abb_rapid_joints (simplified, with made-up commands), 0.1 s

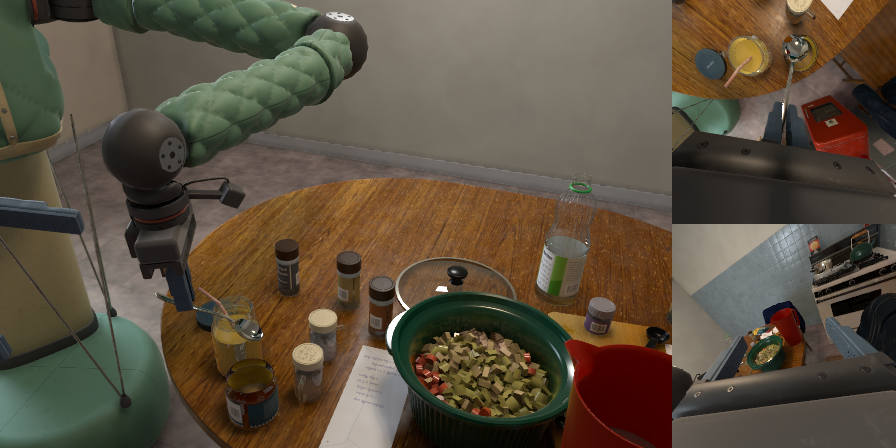R joints 75 44 -77 101 39 -12 -126, 932 -43 406, 66 74 -8, 72 -66 -23, 110. L joints 78 39 -84 106 -103 93 123, 758 125 197, 3 6 -100, 84 -54 -1, 8. Torso joints 617. Camera 1339 -67 652, -69 52 -51, 60 80 -1
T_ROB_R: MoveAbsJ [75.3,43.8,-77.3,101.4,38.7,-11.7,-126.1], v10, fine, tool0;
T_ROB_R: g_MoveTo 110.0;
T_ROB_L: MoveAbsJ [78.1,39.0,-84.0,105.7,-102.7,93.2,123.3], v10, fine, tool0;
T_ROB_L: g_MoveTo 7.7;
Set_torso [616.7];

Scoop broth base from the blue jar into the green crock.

T_ROB_L: MoveAbsJ [75.3,39.8,-80.4,101.2,-95.4,89.1,117.1], v200, fine, tool0;
T_ROB_L: g_MoveTo 0.0;
